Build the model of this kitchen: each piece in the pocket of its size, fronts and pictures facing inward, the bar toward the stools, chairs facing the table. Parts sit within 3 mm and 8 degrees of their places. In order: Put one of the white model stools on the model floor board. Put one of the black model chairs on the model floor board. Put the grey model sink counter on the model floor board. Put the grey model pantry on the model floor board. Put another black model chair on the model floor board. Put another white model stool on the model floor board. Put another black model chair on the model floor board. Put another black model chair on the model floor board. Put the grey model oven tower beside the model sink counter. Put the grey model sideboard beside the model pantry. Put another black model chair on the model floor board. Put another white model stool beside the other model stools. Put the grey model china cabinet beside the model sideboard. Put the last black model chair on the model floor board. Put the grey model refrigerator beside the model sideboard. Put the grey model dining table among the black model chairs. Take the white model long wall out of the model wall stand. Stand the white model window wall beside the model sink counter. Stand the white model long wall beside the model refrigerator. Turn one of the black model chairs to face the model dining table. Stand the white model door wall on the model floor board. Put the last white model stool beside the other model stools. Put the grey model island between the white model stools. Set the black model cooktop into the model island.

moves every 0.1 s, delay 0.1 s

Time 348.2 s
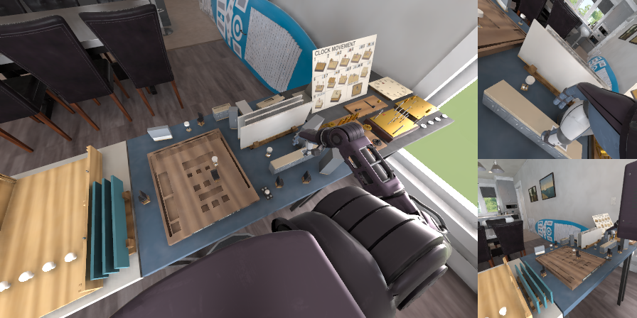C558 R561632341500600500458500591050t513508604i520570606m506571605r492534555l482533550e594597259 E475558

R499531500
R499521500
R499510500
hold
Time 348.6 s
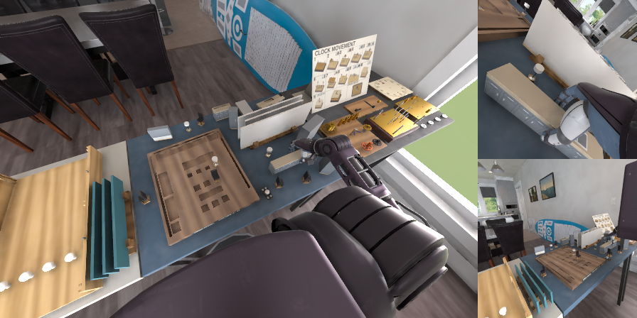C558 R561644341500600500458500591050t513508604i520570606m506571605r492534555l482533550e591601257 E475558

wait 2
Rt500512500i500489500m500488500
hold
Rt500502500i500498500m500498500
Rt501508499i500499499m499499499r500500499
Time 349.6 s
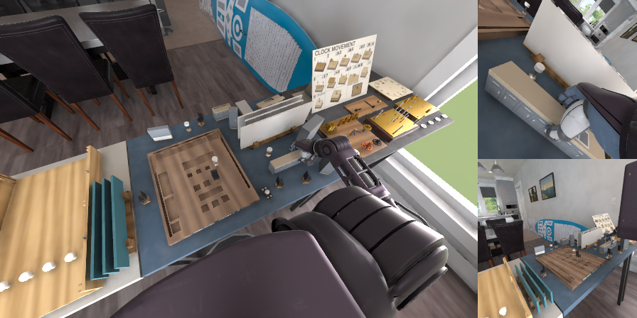C558 R561644341500600500458500591033t513518604i520563605m505563605r492534553l482533548e591601257 E475558

R499492500r500500498l500500498
R498478500r500500498l500500498
R498460501r500500498l500500498
R497445501
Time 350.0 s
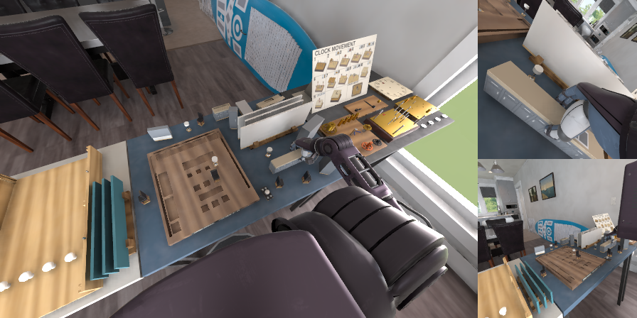C558 R561640341500600500458500591032t512517604i520562605m506562605r492534551l482533546e592600257 E475558

R494439502t503529490i498486497r500500498l500501498e516474517
R491438504e515472523
R487442506e511473527
R482448508r499501499l500501499
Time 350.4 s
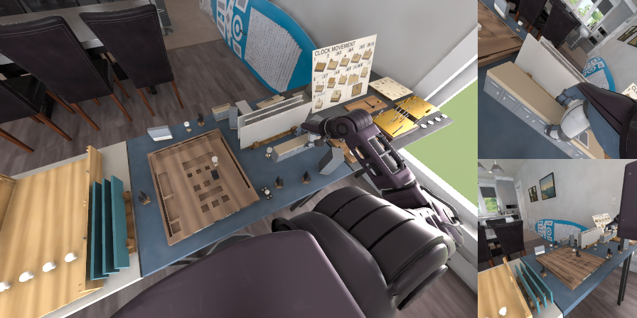C558 R559616342500600500458500591032t512517604i520562605m506562605r492534549l482534544e598590264 E475558

R476460511
R470476513
R469489513
R473495511r500501499
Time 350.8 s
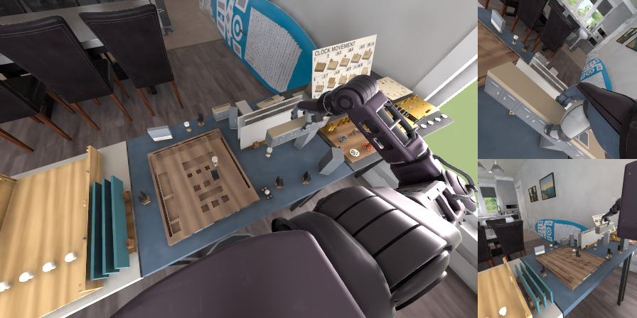C558 R549600347501600500458500591032t513517604i520562605m506562605r491535548l482535543e600579278 E475558

R477498509
R477499508500499501500
R478500507
R478500508e492491518
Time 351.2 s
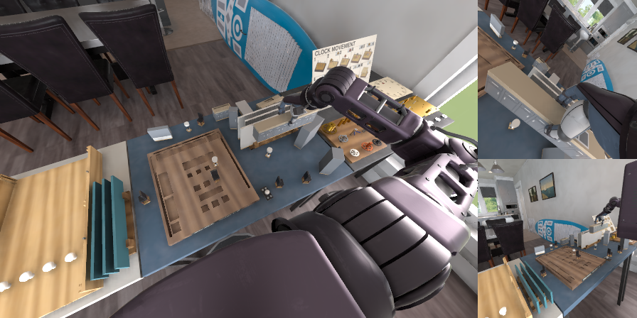C558 R539599351501600500458501591032t513517604i520562605m506562605r491536547l482535543e599567287 E475558

R469500511e475532525
R458499513e461548532
R450499514e459526536
R443498513e461501539
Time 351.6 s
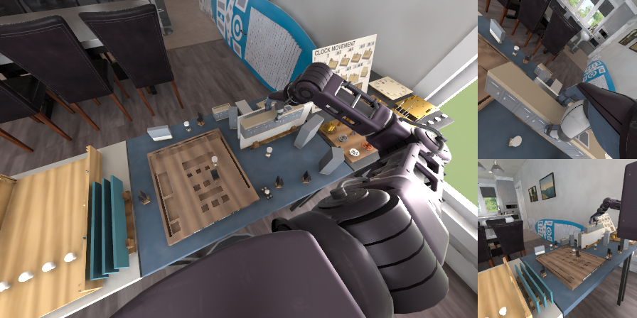C558 R527599355500600499458501591032t513517604i520562605m506562605r491536547l482535543e590574298 E475558

R439498512e462489538
R438498510501499500500e458486536
R438499508e455486532
R437499506e452488528
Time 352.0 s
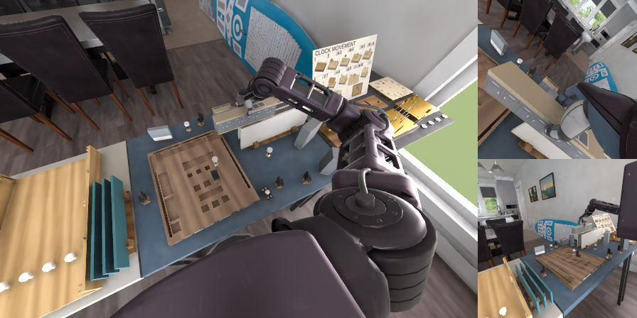C558 R502599361501600499457501590032t513517604i520562605m506562605r491536547l482535543e572573314 E475558

R436499504e450490523
R436498501e446489519
R436499498500499501500e447484515
R437499495e448479511
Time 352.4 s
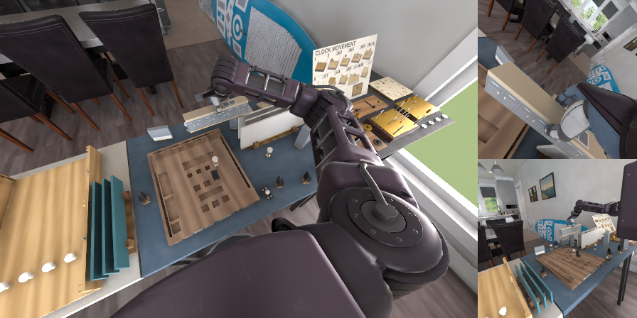C558 R475599363502600499457501590032t513517604i520562605m506562605r491536547l482535543e550568325 E475558

R439501493e449474507
R445506492e451474503
R453513492e458486498
R461522492e464502494
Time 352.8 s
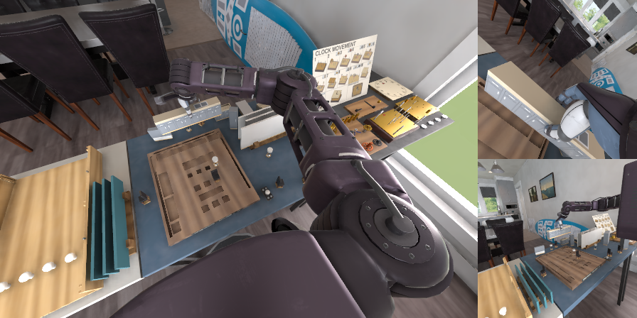C558 R450601361502600499456501590032t513517604i520562605m506562605r491536547l482535543e528557328 E475558

R467531492500499501500e468514492
R474540493e472522491
R481547493e480531489
R487551495
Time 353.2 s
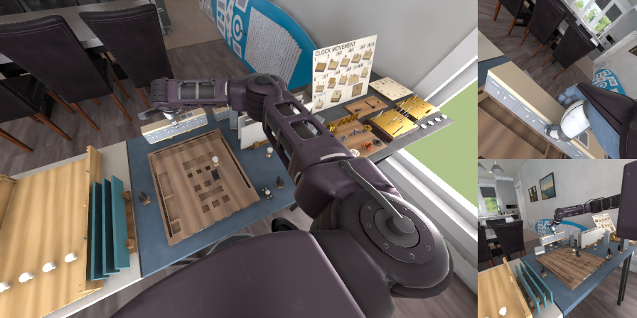C558 R436613359502600500455501589032t513517604i520562605m506562605r491536547l482535543e513561325 E475558

R492549496
R497538497
R499524497
hold
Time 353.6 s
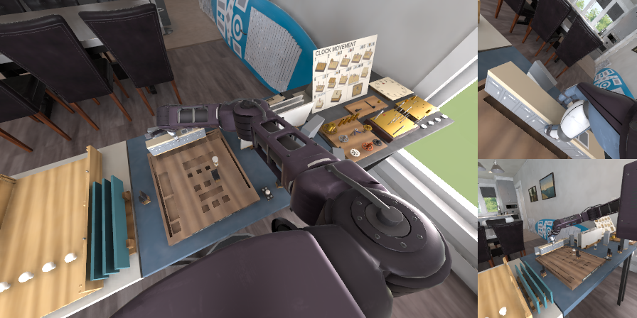C558 R433632358501600500455501589032t513517604i520562605m506562605r491536547l482535543e507573321 E475558

R500502498
hold
hold
hold
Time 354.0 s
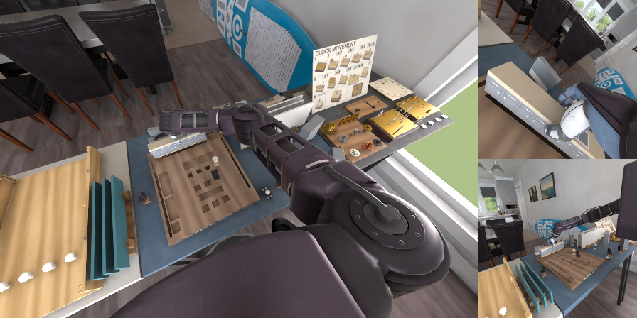C558 R433635358501600500455501589032t513517604i520562605m506562605r491536547l482535543e507575320 E475558

hold
R500499498
hold
R500498498
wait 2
R501503498501500501500
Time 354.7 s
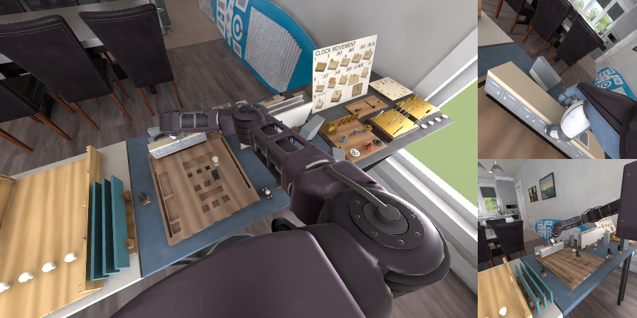C558 R433635357501600500455501589032t513517604i520562605m506562605r491536547l482535543e507575320 E475558

R501507497
R501507497
R500504498
R500503499
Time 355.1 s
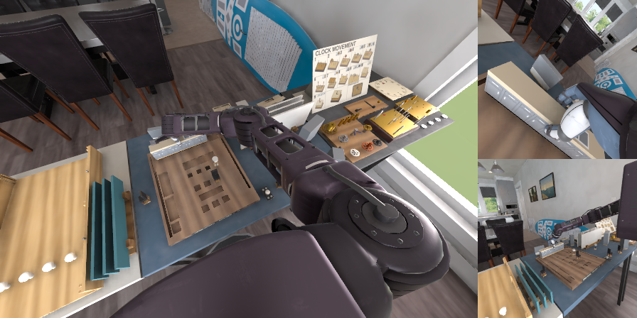C558 R433638357500600500455500589032t513517604i520562605m506562605r491536547l482535543e508576320 E475558

R500502499
R500501499
hold
hold
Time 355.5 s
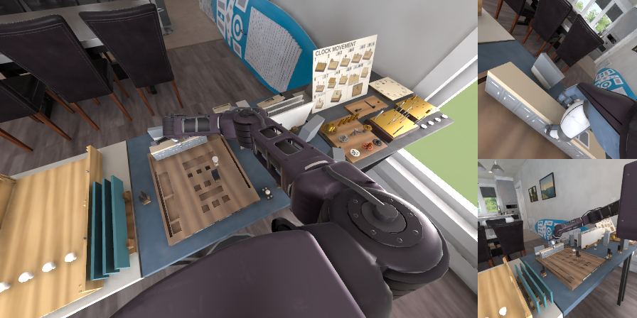C558 R433639357500600500455500589032t513517604i520562605m506562605r491536547l482535543e508577319 E475558

hold
R500501499t501515496i500492498m499492498
R500502499t499500500i500499500m500499500
R501502499t500498500i500502500m500502500
Rt500496500i499504500m500504500
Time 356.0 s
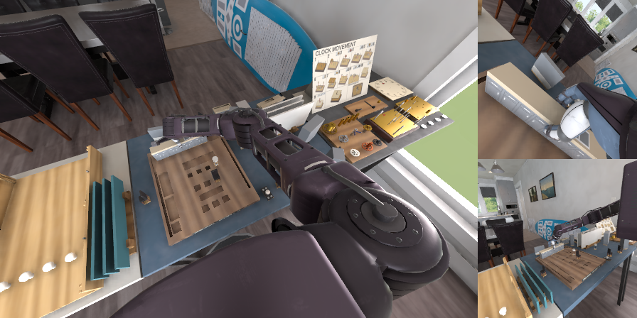C558 R433640357500600501455500589033t513516604i520563605m505563605r491536547l482535543e507577319 E475558

Rt500493500i500507500m500507500r500500501l500500501
Ri500506500m500506500r500497503l501497503
Rt500497500i500502500m500502500r500499505l500499503
R499493499i500499500r500499503l501498503
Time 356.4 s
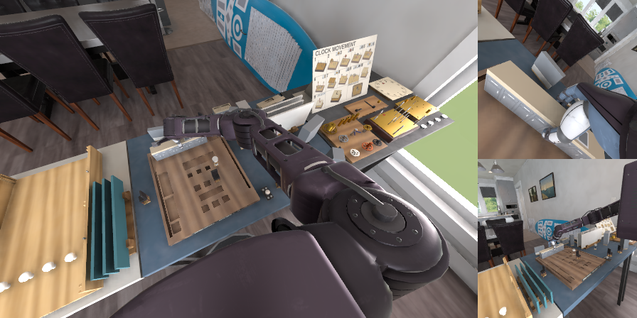C558 R433640357500600500455500589046t513510604i520569605m506569605r492535548l482534544e507578319 E475558

R499480499t500501500r500500502l500500504
R502469500r500500502e508483509
R507464503500502500500l500500503e511478511
R517467510500504500500r500500502
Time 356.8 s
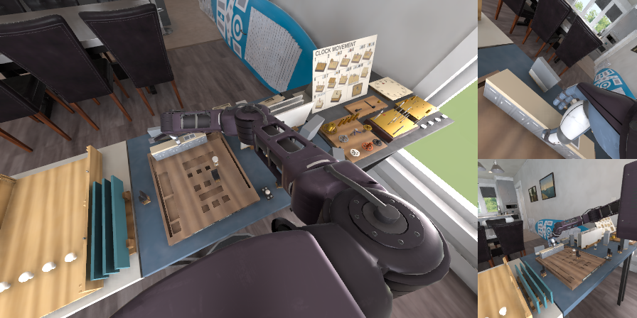C558 R433633357500600501455500589046t513510604i520568605m506569605r492534552l482533548e509574321 E475558

R529473519500507500500r500500502
R540481525500510500500
R547488529500511500500r500500502
R550494531500512500500r500500501e534494506
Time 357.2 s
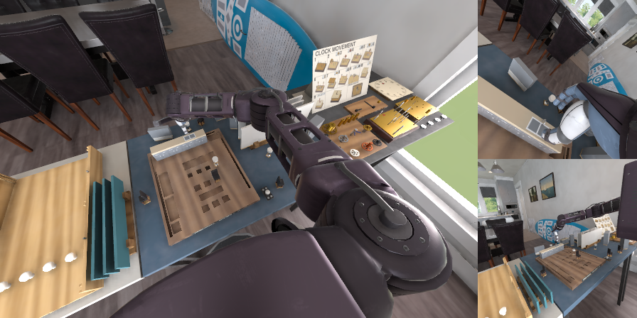C558 R445622365500600501464499593046t513510604i520568605m506569605r492534554l482533550e519568326 E475558

R550497531499512499500e531493504
R550497531499512499500e527494503
R550497531500512499500e526496501
R550497532501512500500e524497500
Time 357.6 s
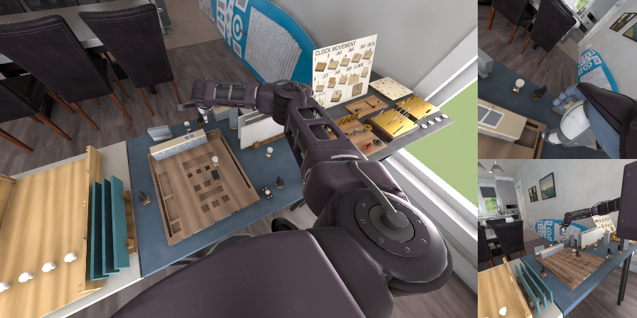C558 R466620378500600500481500598046t513510604i520568605m506569605r492534555l482533550e532565327 E475558

R548497530500511500500e521497499
R542498526500510500500e515498499
R533498520500508499500
R521498513500505499500
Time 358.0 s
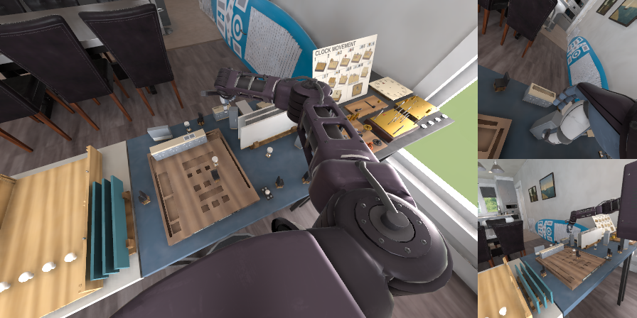C558 R487619392500600500498500600046t513510604i520568605m506569605r492534555l482533550e541564327 E475558

R509499505
R502499500501501500500
hold
hold
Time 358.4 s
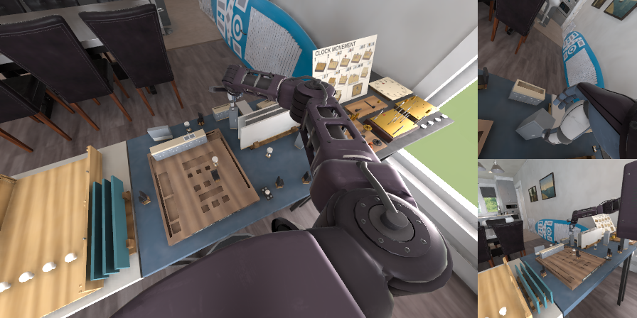C558 R492619395500600500502500600046t513510604i520568605m506569605r492534555l482533550e542564327 E475558

R499506499500504500500
R499513500500507500500
R499519500
R500522499
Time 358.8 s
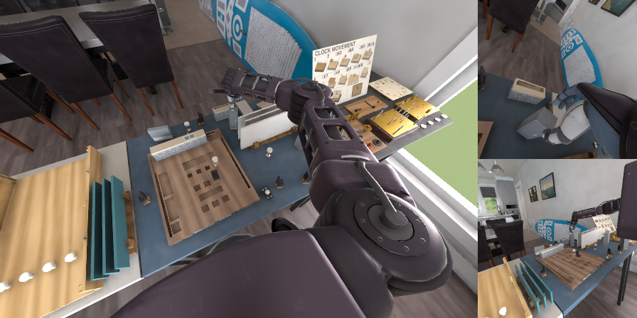C558 R492622396500600500508500600046t513510604i520568605m506569605r492534555l482533550e540566327 E475558

R500520498500501500500
R500515499
R500508499
hold
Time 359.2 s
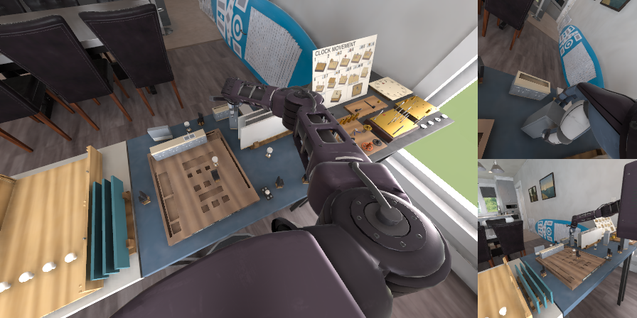C558 R493630396500600499510501600046t513510604i520568605m506569605r492534555l482533550e538570326 E475558

hold
hold
Rt500506500i500494500m500494500
Rt500512500i500488500m500488500
Rt500512500i500488500m500488500
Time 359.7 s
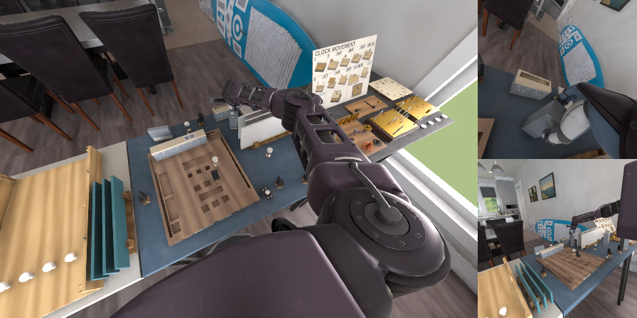C558 R493631396500600499509501600044t513511605i520567605m506568605r492534555l482533550e538570326 E475558

Rt500504500i500499500m500499500
Rt501510498i499497499m499498499r500500498l500500499
Rt501519495i499493498m499494497l501500498
R499497499t502521493i499489497m499490496r500500497
